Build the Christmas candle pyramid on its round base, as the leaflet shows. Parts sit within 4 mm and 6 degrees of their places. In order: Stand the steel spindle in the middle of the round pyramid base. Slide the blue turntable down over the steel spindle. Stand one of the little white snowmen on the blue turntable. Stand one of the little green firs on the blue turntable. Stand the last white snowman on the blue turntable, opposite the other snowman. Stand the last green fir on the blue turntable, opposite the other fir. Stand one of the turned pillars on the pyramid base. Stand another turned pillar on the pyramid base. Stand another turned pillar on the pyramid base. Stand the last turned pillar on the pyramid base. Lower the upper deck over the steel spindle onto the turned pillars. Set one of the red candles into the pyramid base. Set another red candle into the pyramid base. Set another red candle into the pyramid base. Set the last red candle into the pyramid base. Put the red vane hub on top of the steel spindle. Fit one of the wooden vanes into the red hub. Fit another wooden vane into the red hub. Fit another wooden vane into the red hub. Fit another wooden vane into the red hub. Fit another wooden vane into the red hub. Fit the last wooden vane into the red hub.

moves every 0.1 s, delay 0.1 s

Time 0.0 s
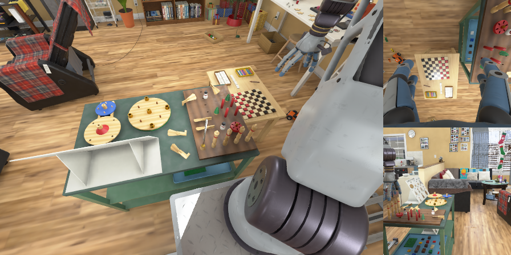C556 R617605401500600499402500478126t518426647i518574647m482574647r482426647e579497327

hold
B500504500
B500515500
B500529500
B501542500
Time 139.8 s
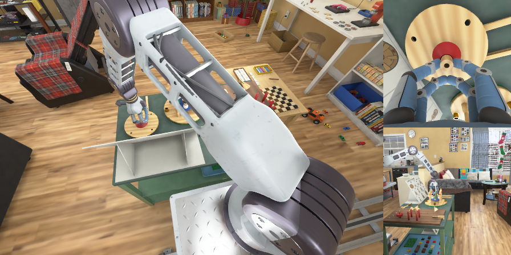C556 R436663374509600499504500600018t518483646i518517646m482505642r482494642e475529330

R500487500
R501479500
R502472501500502500500
R505463503500508500500
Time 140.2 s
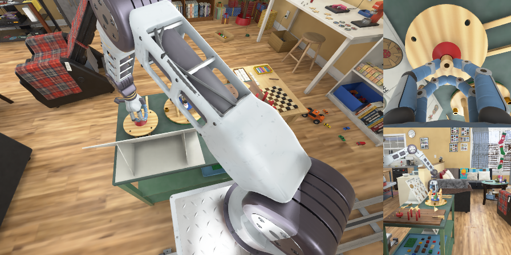C556 R436657374509600499504500600018t518483646i518517646m482505642r482494642e476525329

R509456504500513500500
R513448507500519500500
R517442509499525500500
R519439509499527500500
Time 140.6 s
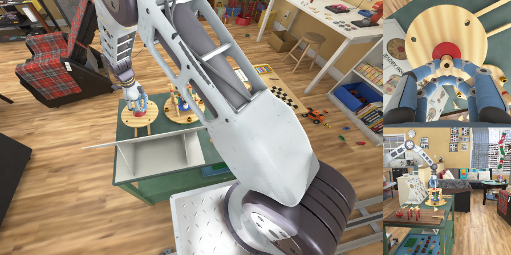C556 R440638376508600498523500597018t518483646i518517646m482505642r482494642e483513325

R521440510500528500500
R524442511500529500500
R528447514499530500500
R535458517499530499500
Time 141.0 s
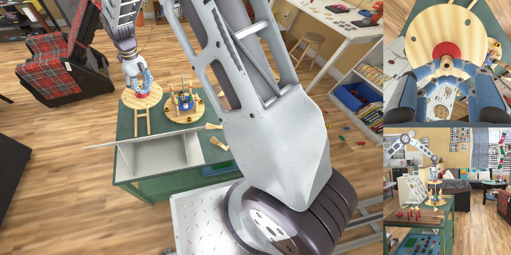C556 R449612380506600495561500579018t518483646i518517646m482505642r482494642e495499321

R542470521500529499500
R550482524500528500500
R555491526500528500500
R554498526500526500500
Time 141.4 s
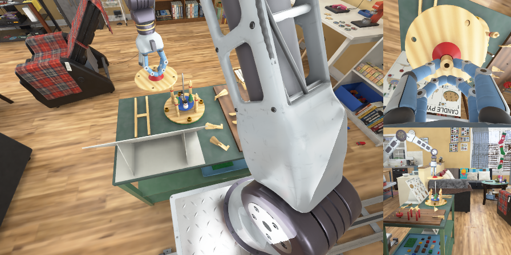C556 R467598389503600492590500545018t518483646i518517646m482505642r482494642e507492322

R548500523500523500500
R537502517500517499500
R524504511500511499500
R511505506500506500500
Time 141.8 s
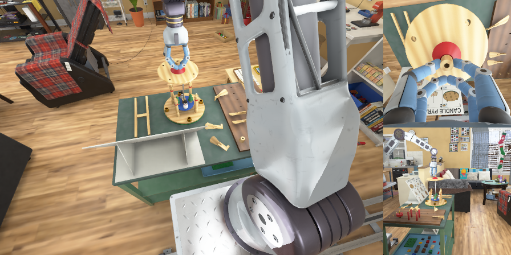C556 R487598399501600491599500511018t518483646i518517646m482505642r482494642e518492326

R504504502
hold
R500500500
Rt500516494i500476489m500488494r500512494
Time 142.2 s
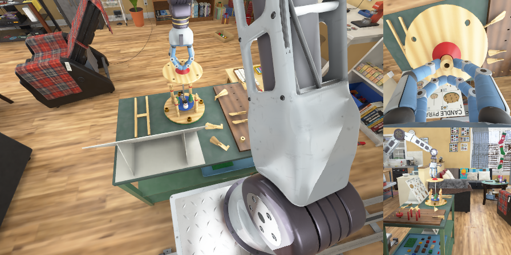C556 R491600400500600491600501506018t518483646i518517646m482505642r482494642e519492327

hold
hold
R499502500
R498504500t500515494i500478490m500489495r500511495
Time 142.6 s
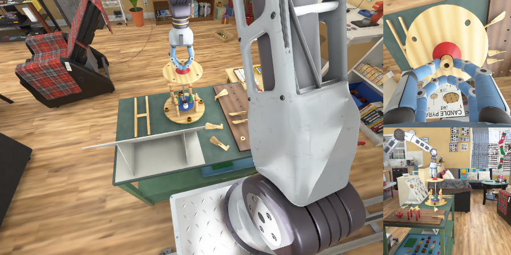C556 R491600400500600491600500506018t518483646i518517646m482505642r482494642e519492327

R498507500t500514494i500479491m500490496r500510496
R499507501i500480491m500491496r500509496
R500506501t500513495i500480492
R500504500i500481492m500492496r500508496
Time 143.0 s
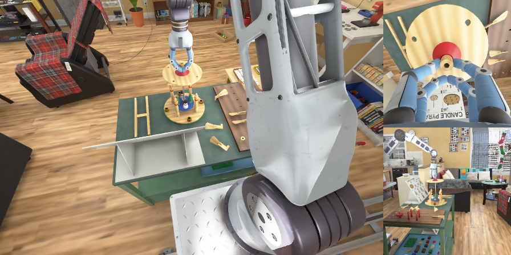C556 R490602400500600491600500506018t518483646i518517646m482506643r482494642e518494329

Rt500512495
Ri500482493r500507497
Rm500493497
hold
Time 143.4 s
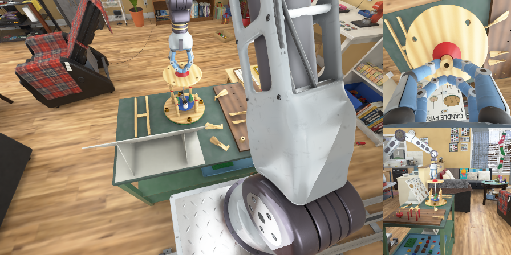C556 R490604400500600491600500506018t518483646i518517646m482506643r482494642e518494329

hold
R500502500
R500505500
R501512500
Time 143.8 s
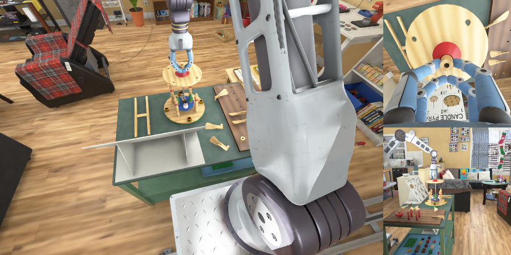C556 R490604400500600491600500506018t518483646i518517646m482506643r482494643e518494329

R501518500
R501523500
R501525499
R500528499
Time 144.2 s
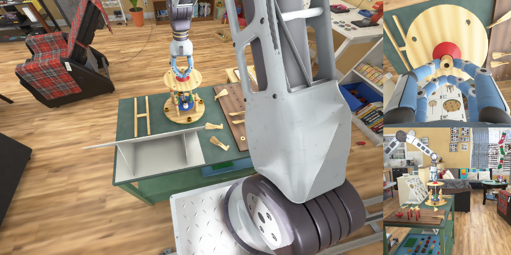C556 R490610400500600491600500506018t518483646i518517646m482506643r482494643e517497332

R500529500
R500524501
R500517500
R500512500
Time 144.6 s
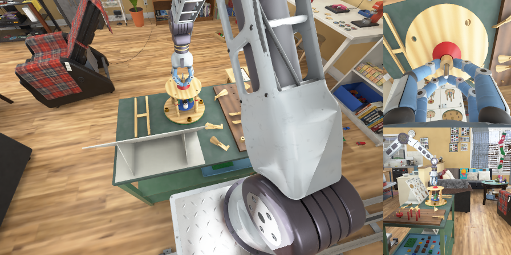C556 R490623400500600491600500506018t518483646i518517646m482506643r482494643e516502336

R500509500
R500506500
R500503500
R500501500
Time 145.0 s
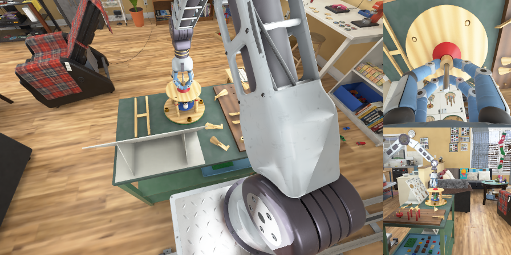C556 R490628400500600491600500506018t518483646i518517646m482506643r482494643e515504338

hold
hold
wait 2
R500503500
R500506499t500509497i500487495m500495498r500505498
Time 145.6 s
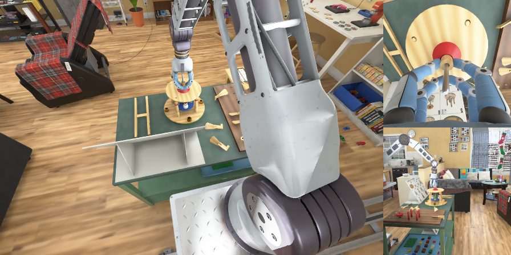C556 R490628400500600491600500506018t518483646i518517646m482506643r482494643e515504338

Rt500503499i500495498m500498499r500502499
R500501500t500499500i500501500m500501500r500499500
hold
Rt500499500i500501500m500501500r500499500
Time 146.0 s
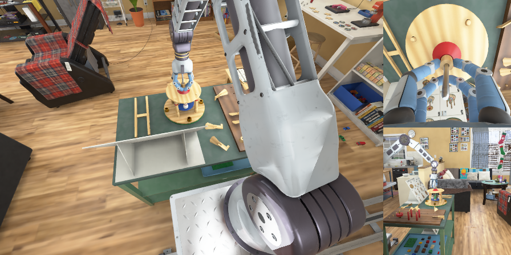C556 R490630400500600491600500506021t518481646i518518646m482507643r482493643e515505339

Rm500501500r500499500
Rt500497500i500503500m500503500r500497500
Rt500493499i500506500m500510501r500490501
Rt500493500i500506501m500514503r500486503
Rt500496500i500504500m500513503r500487503
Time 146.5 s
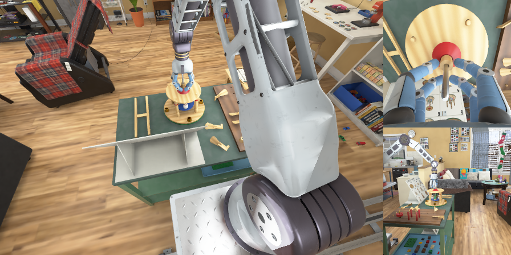C556 R490630400500600491600500506028t518477646i518521646m482511643r482489643e515505339

Rt500500501m500509502r500491502
Rt500501500i500501500m500505501
hold
hold
R500498501m500501500
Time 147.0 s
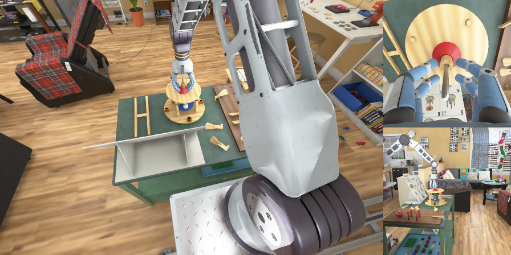C556 R490630400500600491600500506035t518474647i518525647m482524646r482476646e515505339

R500495504r500499500
R499490509
R499486514500499500500t500501500i500498500m500498500r500501500
R498483523500497500500m500499500r500501500
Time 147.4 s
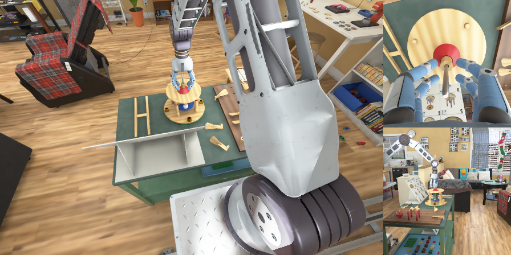C556 R490628401500600491600500506035t518475646i518525647m482525646r482475646e515505339

R498482531500493500500t500504499i500493498m500493498r500506499
R503488537500488500500t500501500i500499500m500499500r500500501
R511495537500484500500i500499500m500499500r500500501
R526504531501482500500t500504499i500494499m500495499r500505499
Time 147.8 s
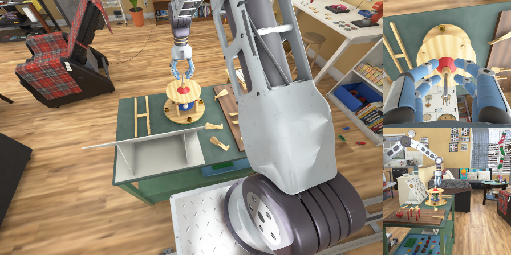C556 R490621415501600491599500517028t518477646i518521646m482521646r482478646e516510343

R540508521501481500500t500500501i500500501m500500501r500501500
R552512512500481500500t500501500i500498500m500498500r500503499
R558514506500482499500t500499501i500503501m500503501r500498501
R562514503501482499500
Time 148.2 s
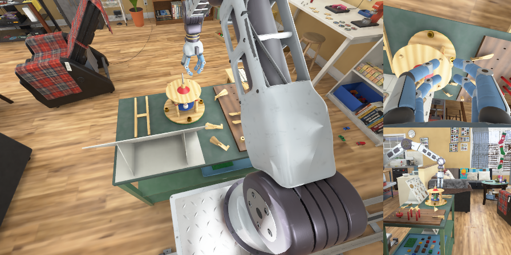C556 R506624425503600492590501544026t518478646i518520646m482520646r482480646e523516349

R562514503501482500500
R562515503500482500500
R561515503500482499500
R561514502500482499500
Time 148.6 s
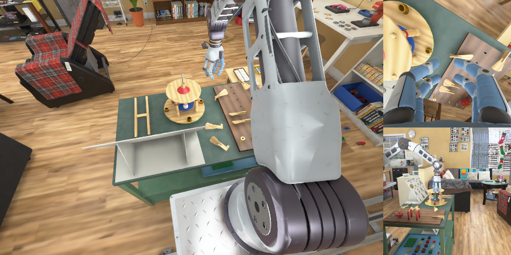C556 R533630426505600493575501567027t518478647i518521647m482522646r482478647e537516351

R562514503500482500500
R562515503500482500500
R562515503501482499500
R561514502501482499500
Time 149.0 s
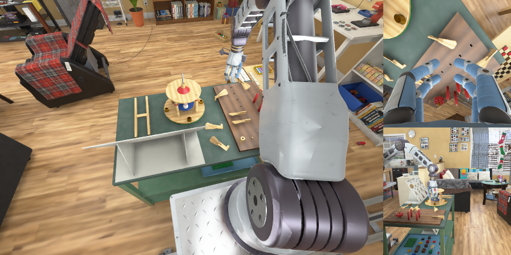C556 R561637427507600495554501584027t518478647i518521647m482522647r482478647e551520353

R558514499500482499500
R549512491500481499500
R538510481500481500500
R524507473500482500500
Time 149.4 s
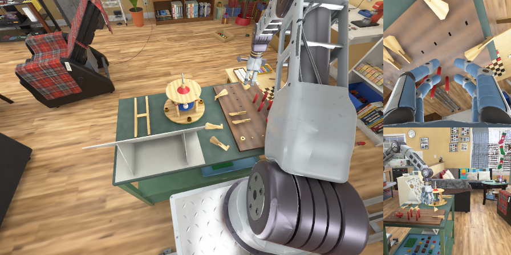C556 R583642427508600497532500595027t518478647i518521647m482522647r482478647e564524353

R512505471500484499500
R503502478500489499500
R500502487500495500500
R500501494
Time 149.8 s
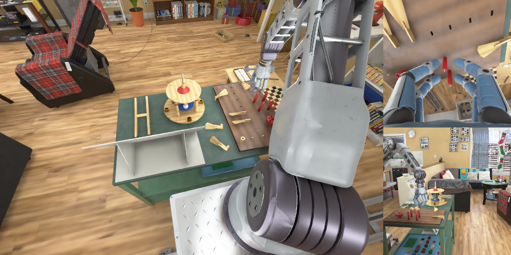C556 R592645415509600500506500600027t518478647i518521647m482522647r482478647e568518349

hold
hold
hold
hold
R500506500
